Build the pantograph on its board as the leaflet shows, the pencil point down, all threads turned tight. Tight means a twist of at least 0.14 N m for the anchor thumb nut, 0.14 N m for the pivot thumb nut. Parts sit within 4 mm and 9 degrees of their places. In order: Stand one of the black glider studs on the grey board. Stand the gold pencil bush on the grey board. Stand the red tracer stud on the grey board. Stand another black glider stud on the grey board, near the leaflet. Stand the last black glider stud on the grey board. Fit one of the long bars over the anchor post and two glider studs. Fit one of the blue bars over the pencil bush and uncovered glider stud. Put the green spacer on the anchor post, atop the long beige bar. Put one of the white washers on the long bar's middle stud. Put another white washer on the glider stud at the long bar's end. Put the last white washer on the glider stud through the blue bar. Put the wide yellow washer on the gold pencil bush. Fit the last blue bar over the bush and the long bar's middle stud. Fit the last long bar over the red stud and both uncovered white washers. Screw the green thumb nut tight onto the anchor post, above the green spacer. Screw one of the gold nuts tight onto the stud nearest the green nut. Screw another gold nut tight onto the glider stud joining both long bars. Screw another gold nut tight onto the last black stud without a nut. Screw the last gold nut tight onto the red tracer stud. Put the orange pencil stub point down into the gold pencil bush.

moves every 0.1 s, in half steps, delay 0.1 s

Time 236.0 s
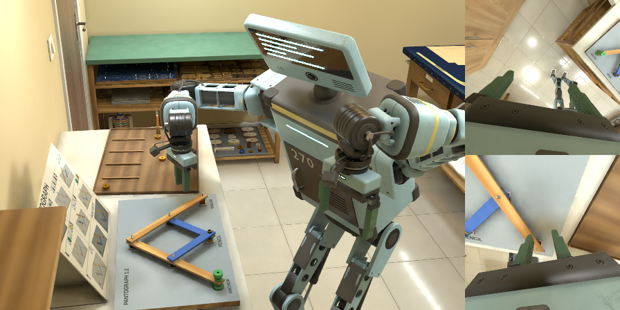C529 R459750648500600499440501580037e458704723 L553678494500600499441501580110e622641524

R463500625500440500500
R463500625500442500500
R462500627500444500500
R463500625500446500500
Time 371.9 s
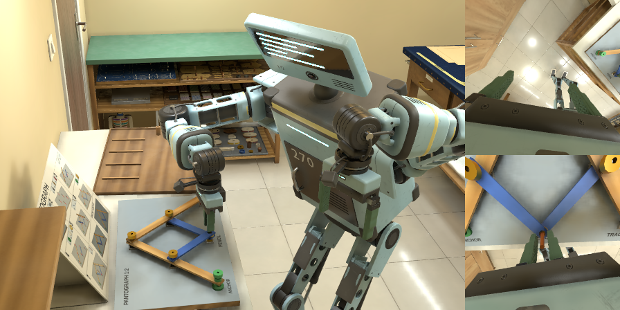C529 R482755598500600499468501595020e453705670 L553678494500600499441501580110e622641524

hold
R500478500
R499454502501500498540
R497428505500500500540e493458502
R493410513500500500540e494446507
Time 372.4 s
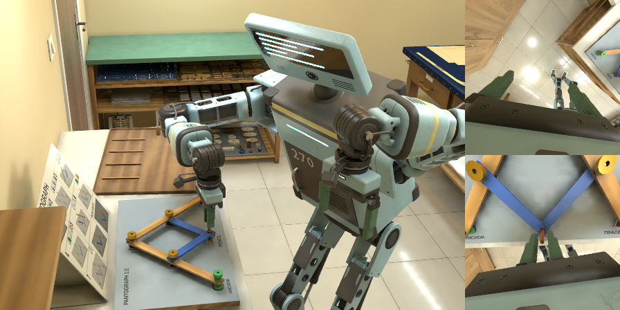C529 R482752598500600499468501595020e453703670 L553678494500600499441501580110e623641524

R484398529500500500540
R471400546500500500537e492436545
R457428569e492440577
R446452587
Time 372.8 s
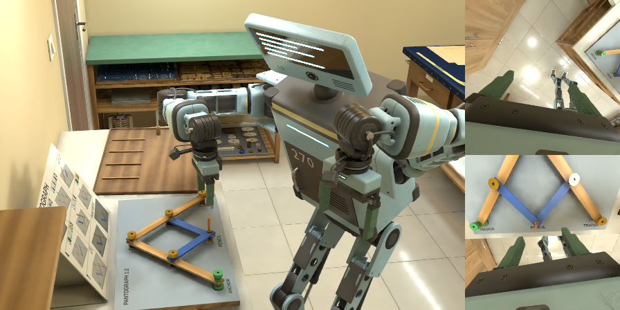C529 R478730604500600499468501595081e451691675 L553678494500600499441501580110e622641524

R444476595
R446496593
R452506578
R463514561
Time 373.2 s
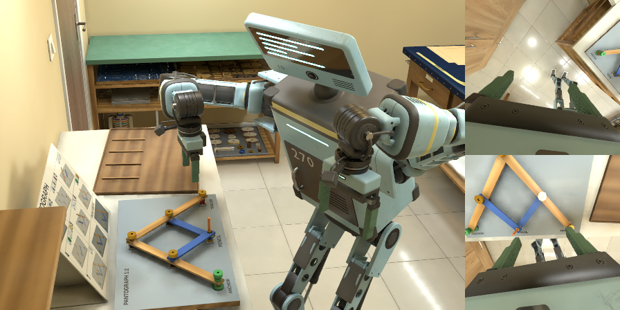C529 R467724623500600499468501595089e451687698 L553678494500600499441501580110e623641524

R478520538
R489522518
R497516505
hold
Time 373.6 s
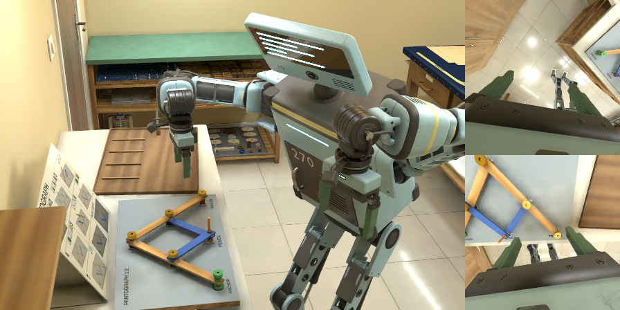C529 R461727632500600499468501595089e453690708 L553678494500600499441501580110e623641524

hold
hold
hold
hold
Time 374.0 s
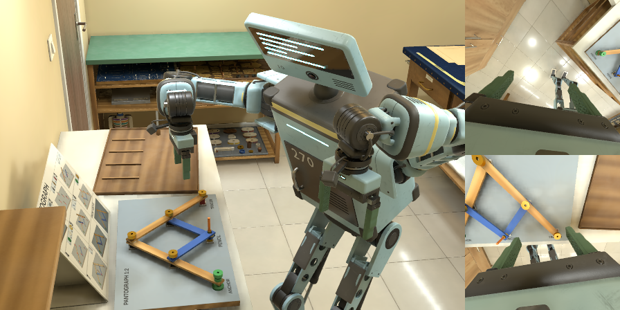C529 R461728633500600499468501595089e453690708 L553678494500600499441501580110e623641524

hold
hold
hold
hold
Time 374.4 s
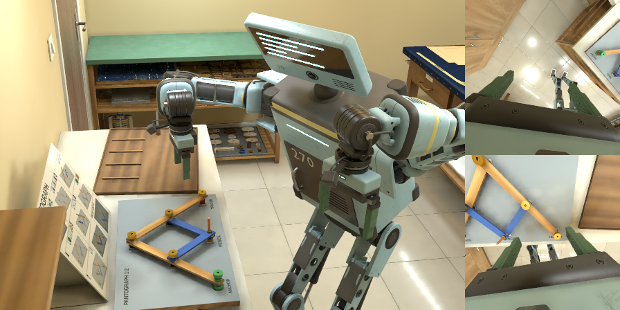C529 R461728633500600499468501595089e453690708 L553678494500600499441501580110e623641524

done
